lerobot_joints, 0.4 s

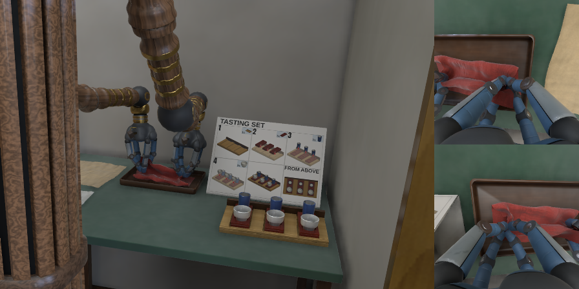R joints 8 29 -14 62 14 -98 -40, 706 -207 44, -15 11 -98, 70 71 -3, 0, tips 0 -8 178, 13 4 179, -5 10 178, -13 0 181. L joints -25 37 10 49 2 -91 -28, 708 -35 45, -14 -11 -98, -70 71 3, 0, tips 0 8 179, 10 1 183, -1 -12 180, -10 -1 181. Torso joints 561. Base. Camera -776 -558 617, 95 14 -28, 17 -98 6
{"right_j1.pos": 7.8, "right_j2.pos": 28.9, "right_j3.pos": -14.2, "right_j4.pos": 61.9, "right_j5.pos": 13.6, "right_j6.pos": -97.7, "right_j7.pos": -40.3, "right_grip.pos": 0, "right_thumb_x.pos": 0.0, "right_thumb_y.pos": -8.4, "right_thumb_z.pos": 178.1, "right_index_x.pos": 12.6, "right_index_y.pos": 4.1, "right_index_z.pos": 178.8, "right_middle_x.pos": -4.5, "right_middle_y.pos": 10.0, "right_middle_z.pos": 177.8, "right_ring_x.pos": -13.4, "right_ring_y.pos": 0.1, "right_ring_z.pos": 180.7, "left_j1.pos": -25.0, "left_j2.pos": 36.7, "left_j3.pos": 10.4, "left_j4.pos": 48.7, "left_j5.pos": 2.0, "left_j6.pos": -90.7, "left_j7.pos": -28.2, "left_grip.pos": 0, "left_thumb_x.pos": 0.0, "left_thumb_y.pos": 7.9, "left_thumb_z.pos": 178.9, "left_index_x.pos": 9.9, "left_index_y.pos": 0.8, "left_index_z.pos": 183.4, "left_middle_x.pos": -0.9, "left_middle_y.pos": -11.5, "left_middle_z.pos": 180.0, "left_ring_x.pos": -9.7, "left_ring_y.pos": -1.2, "left_ring_z.pos": 181.4, "t1.pos": 561.1, "forward.pos": 0.0, "left.pos": 0.0, "turn_left.pos": 0.0}

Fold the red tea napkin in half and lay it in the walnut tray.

{"right_j1.pos": 7.6, "right_j2.pos": 29.8, "right_j3.pos": -14.1, "right_j4.pos": 59.7, "right_j5.pos": 13.8, "right_j6.pos": -96.5, "right_j7.pos": -40.5, "right_grip.pos": 0, "right_thumb_x.pos": 0.0, "right_thumb_y.pos": 18.6, "right_thumb_z.pos": 158.9, "right_index_x.pos": -25.5, "right_index_y.pos": -0.2, "right_index_z.pos": 147.6, "right_middle_x.pos": 0.0, "right_middle_y.pos": -26.8, "right_middle_z.pos": 148.4, "right_ring_x.pos": 29.7, "right_ring_y.pos": -0.2, "right_ring_z.pos": 147.3, "left_j1.pos": -24.7, "left_j2.pos": 37.8, "left_j3.pos": 10.3, "left_j4.pos": 46.0, "left_j5.pos": 1.8, "left_j6.pos": -89.3, "left_j7.pos": -28.3, "left_grip.pos": 0, "left_thumb_x.pos": 0.0, "left_thumb_y.pos": -20.2, "left_thumb_z.pos": 158.1, "left_index_x.pos": -39.1, "left_index_y.pos": -0.2, "left_index_z.pos": 145.3, "left_middle_x.pos": 0.2, "left_middle_y.pos": 31.3, "left_middle_z.pos": 146.1, "left_ring_x.pos": 34.4, "left_ring_y.pos": -0.4, "left_ring_z.pos": 144.0, "t1.pos": 561.0, "forward.pos": 0.0, "left.pos": 0.0, "turn_left.pos": 0.0}
